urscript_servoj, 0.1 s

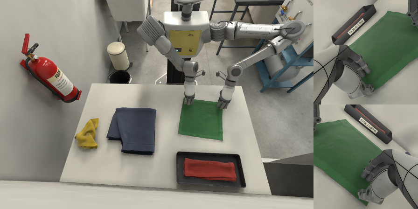R joints 126 26 -123 132 54 -59 146, 508 48 30, 3 0 -100, 100 -2 3, 28, tips 15 29 134, 25 72 135, 7 73 135, -11 73 131. L joints 98 85 -120 142 30 -48 92, 528 249 30, 3 -1 -100, -97 23 -3, 27, tips 15 -29 134, 25 -73 135, 6 -72 136, -12 -74 131. Torso joints 555. Base. Camera 1043 -111 919, -48 -6 -87, -6 100 -4
servoj([2.1992, 0.4483, -2.1476, 2.3045, 0.9415, -1.0324, 2.5447]) # right
rq_move(186) # right
set_thumb([0.015, 0.029, 0.134]) # right
set_index([0.025, 0.072, 0.135]) # right
set_middle([0.007, 0.073, 0.135]) # right
set_ring([-0.011, 0.073, 0.131]) # right
servoj([1.7021, 1.4813, -2.0900, 2.4827, 0.5244, -0.8299, 1.5979]) # left
rq_move(188) # left
set_thumb([0.015, -0.029, 0.134]) # left
set_index([0.025, -0.073, 0.135]) # left
set_middle([0.006, -0.072, 0.136]) # left
set_ring([-0.012, -0.074, 0.131]) # left
set_torso([0.555])
set_base([0.000, 0.000, 0.0000])

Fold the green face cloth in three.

servoj([2.1971, 0.4455, -2.1473, 2.2996, 0.9424, -1.0316, 2.5430]) # right
set_thumb([0.015, 0.028, 0.134]) # right
set_index([0.025, 0.073, 0.135]) # right
set_middle([0.007, 0.072, 0.135]) # right
servoj([1.7015, 1.4828, -2.0903, 2.4821, 0.5241, -0.8284, 1.5966]) # left
set_middle([0.006, -0.073, 0.136]) # left
